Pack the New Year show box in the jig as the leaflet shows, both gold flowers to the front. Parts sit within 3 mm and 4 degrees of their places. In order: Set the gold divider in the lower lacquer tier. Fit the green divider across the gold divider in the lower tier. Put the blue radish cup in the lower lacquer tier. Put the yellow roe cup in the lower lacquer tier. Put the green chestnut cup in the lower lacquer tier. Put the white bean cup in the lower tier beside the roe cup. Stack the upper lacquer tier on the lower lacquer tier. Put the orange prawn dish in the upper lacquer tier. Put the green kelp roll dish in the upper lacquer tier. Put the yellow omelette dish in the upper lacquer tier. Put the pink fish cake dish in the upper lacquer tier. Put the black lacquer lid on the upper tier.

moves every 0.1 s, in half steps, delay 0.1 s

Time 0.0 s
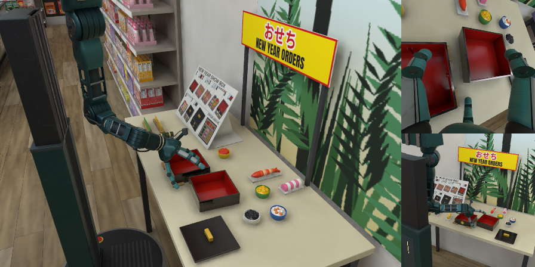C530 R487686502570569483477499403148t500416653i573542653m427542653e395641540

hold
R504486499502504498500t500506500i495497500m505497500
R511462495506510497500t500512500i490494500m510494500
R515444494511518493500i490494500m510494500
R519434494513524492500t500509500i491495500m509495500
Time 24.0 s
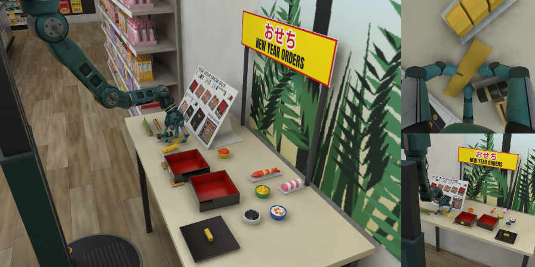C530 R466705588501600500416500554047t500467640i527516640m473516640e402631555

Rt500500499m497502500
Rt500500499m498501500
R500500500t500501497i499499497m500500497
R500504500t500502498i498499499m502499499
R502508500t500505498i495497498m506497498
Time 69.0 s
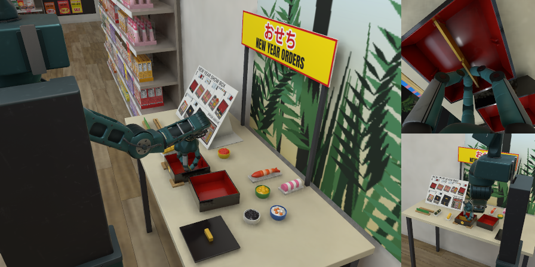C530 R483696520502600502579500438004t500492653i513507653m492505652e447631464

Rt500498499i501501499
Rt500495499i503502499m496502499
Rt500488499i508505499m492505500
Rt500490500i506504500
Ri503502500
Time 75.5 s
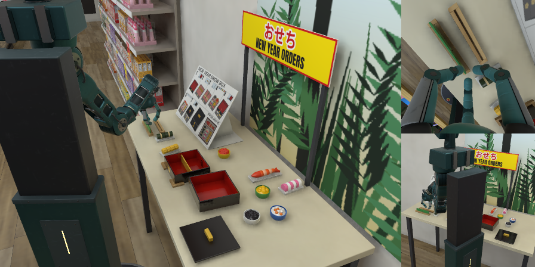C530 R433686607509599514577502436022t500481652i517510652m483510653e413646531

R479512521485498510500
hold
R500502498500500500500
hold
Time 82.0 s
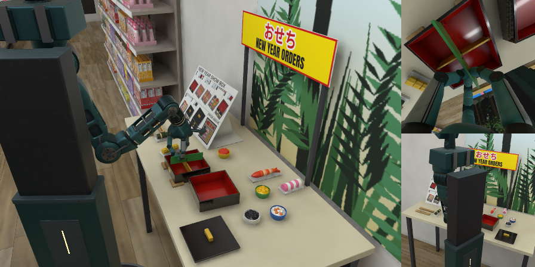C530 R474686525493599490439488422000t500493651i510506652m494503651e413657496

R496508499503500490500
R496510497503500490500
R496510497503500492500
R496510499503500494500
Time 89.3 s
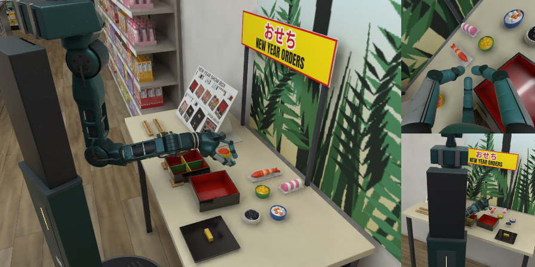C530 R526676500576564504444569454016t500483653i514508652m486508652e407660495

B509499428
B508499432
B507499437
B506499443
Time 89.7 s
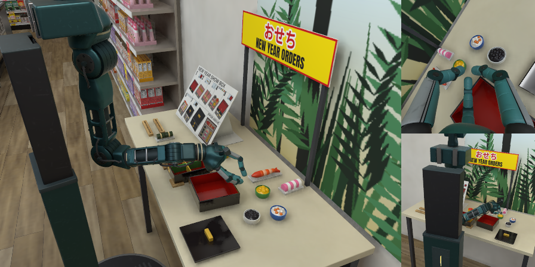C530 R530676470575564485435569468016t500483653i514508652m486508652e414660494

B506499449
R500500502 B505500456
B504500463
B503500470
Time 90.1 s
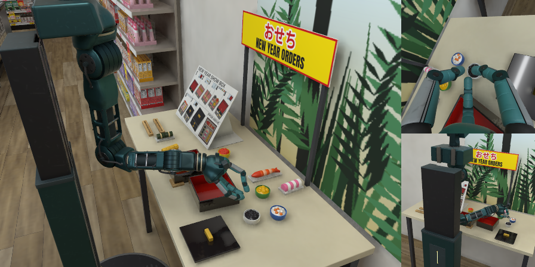C530 R529676454572564475431569478016t500483653i514508652m486508652e417660494

B503500478
B502500486
R500500502 B501500494
hold
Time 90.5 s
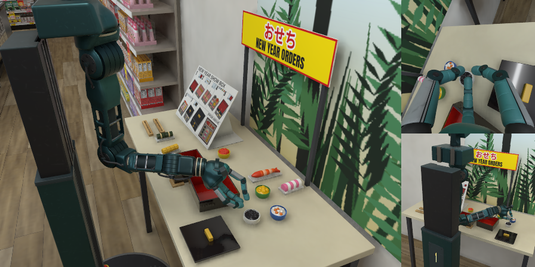C530 R528676446571564470430569482016t500483653i514508652m486508652e419660493

hold
hold
hold
R521506509497498496500
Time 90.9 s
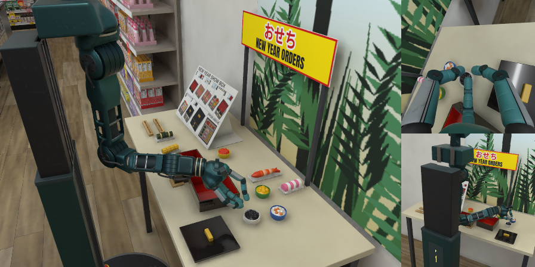C530 R528676446570564470430569483016t500483653i514508652m486508652e419660493

R546514518493496489500
R567522525493494489500
R577526528495492495500
R569520525501490508500
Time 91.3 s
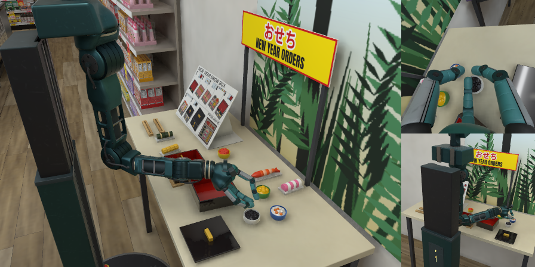C530 R539679450575559470435572478016t500483653i514508652m486508652e422660491

R554512519507492521500
R545510514508494529500
R545512514511492536500
R547512514516494547500
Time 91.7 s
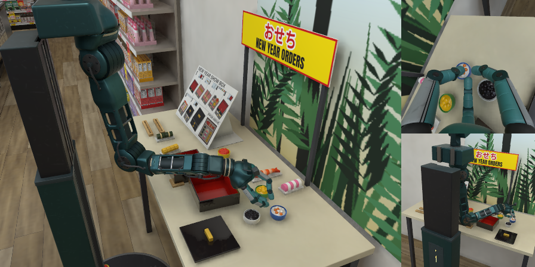C530 R552683455564574478423559476016t500483653i514508652m486508652e440658485

R547510512517494553500
R545508510519496555500
R543508512519496555500
R541508513517496553500
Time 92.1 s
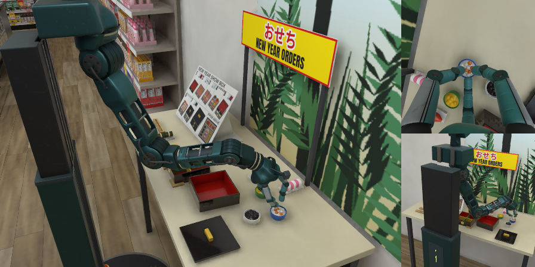C530 R560686458534593490408532479016t500483653i514508652m486508652e458652479

R537508513514496546500
R535506511511496538500
R525506509507496525500
R511504506504498513500
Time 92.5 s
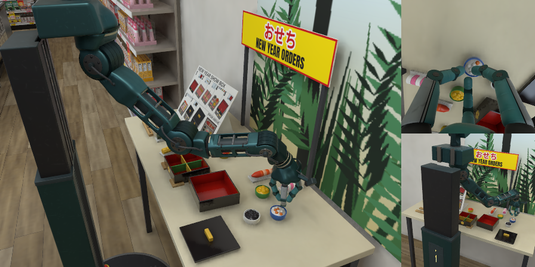C530 R567688461501600500403501477016t500483653i514508652m486508652e485631474

R502502502502500502500
hold
hold
Rt500503500i500500501m500500501
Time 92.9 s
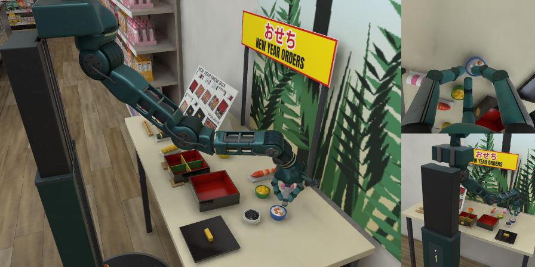C530 R568688461500600501403500477016t500483653i514508652m486508652e486630473

R500500498t500515499i496498501m500500504
Rt500535492i501500507m501500506
Rt500544485i503501508m500500507
Rt500535485i500500506m495503506
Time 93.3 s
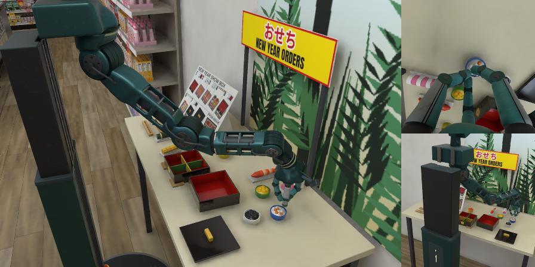C530 R568688461500600501403500477010t500506650i515508657m485509657e486630473

Ri503502503m497502504
Ri498499501m502499501
Rt500504497m503498500
Ri498499500
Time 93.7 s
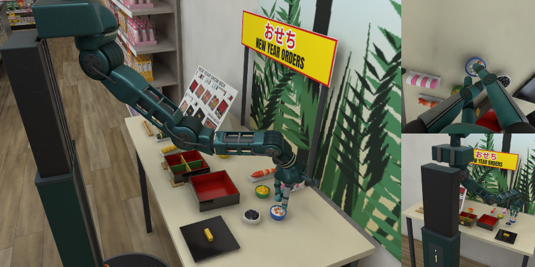C530 R568688461500600501403500477031t500533637i517510662m483510662e486630473

Rt500502498i506503500m494503500
Ri506503501
Ri506503500
Ri508505501m489506501
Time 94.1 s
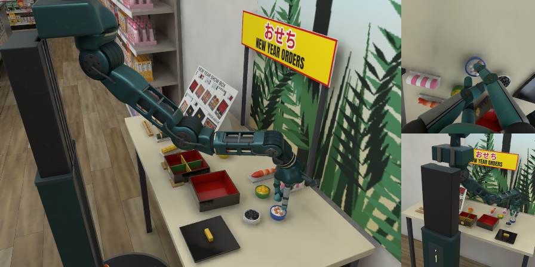C530 R568688461500600501403500477038t500535635i520512662m480512662e486630473

Ri510506501m485508502
Ri512507501m485508501
Ri512507501m486508500
Ri511506500m489507500
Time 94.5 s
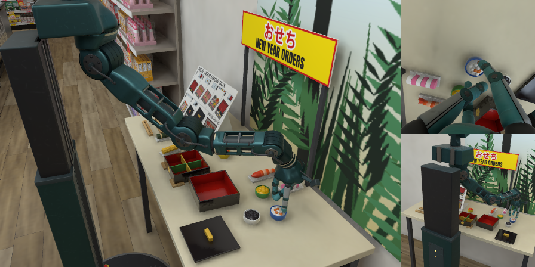C530 R568688461500600501403500477057t500535635i531518663m465520663e486630473

Ri511506500m488507499
Ri509505499m488507499
Ri509505499m491505498
Ri508505499m491505498
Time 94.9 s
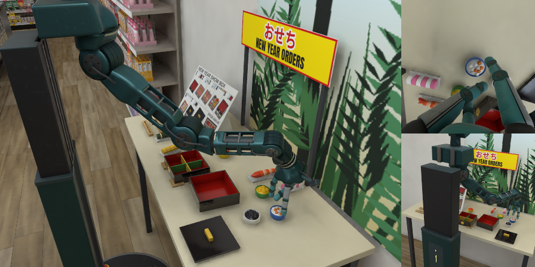C530 R568688461500600501403500477077t500535635i543525663m451528663e486630473

Ri510506498m492505498
R498510500i501500500m498501500
R498526498i501500500m499501500
R497536496i501501500m499500500
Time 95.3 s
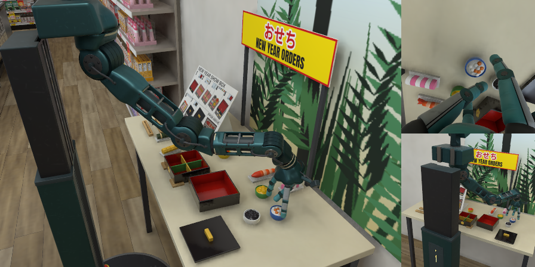C530 R567691461500600501403500477087t500535635i549528662m445532661e486630473

R498532498i501500500m499500500
R500522500
Ri501500500m499500500
R500502500
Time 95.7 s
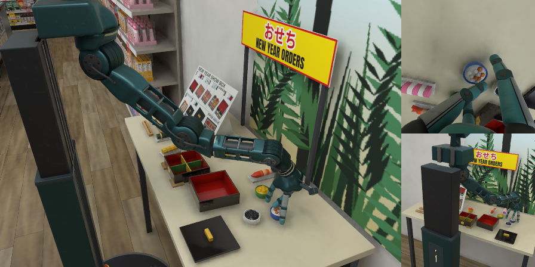C530 R567695460500600501403500477089t500535635i550529662m444532661e487630473

hold
Ri501500500m499500500
Ri468482500m541476501
hold
Rm535480500
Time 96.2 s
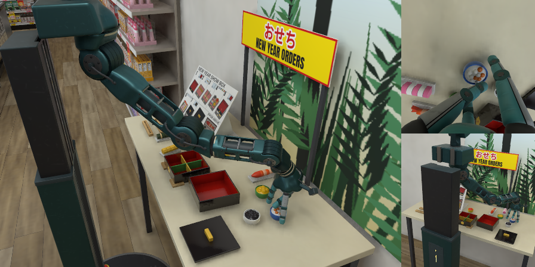C530 R567696460500600501403500477058t500535635i534519664m466519664e487630473

Ri485491498m519489497
Ri482490498m520488496
Ri479488497m522487496
Ri477487497m523487495
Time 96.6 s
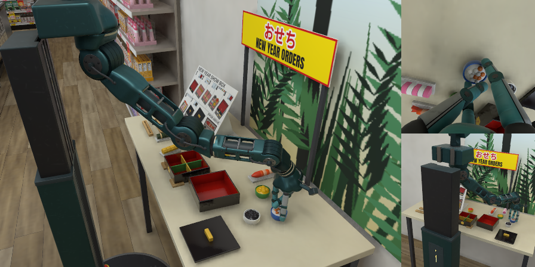C530 R567695460500600501403500477058t500535635i536521664m469518664e487630473

Ri475486496
Ri472484495m524486495
R500488500i471483494m526485494
R500468500i468482493m528484493
R491452509500498500500i467481492m533481491
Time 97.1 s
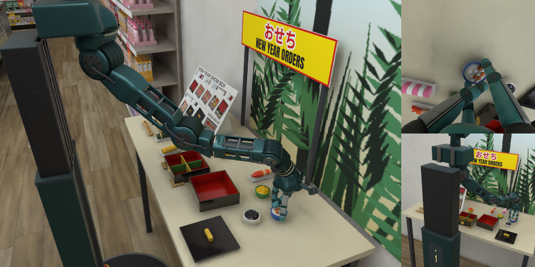C530 R567694460500600500403500477057t500535635i534520664m468518664e486630473

R468446526500492500500i465480491m535480490
R444444545500488500500i463479490m537479489
R428440559500482502500i461477489m538478487
R416448570500476502500i459476488m540477486
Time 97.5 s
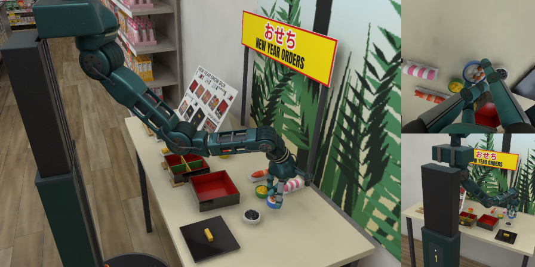C530 R561683465501600500404501472057t500535635i534520664m469518664e480637476

R407462578500472502500i457475486m542476485
R401480580500472502500i454474485m541476486
R400492582502470502500i453473484m543475484
R398500583502468502500i451472482m544474483
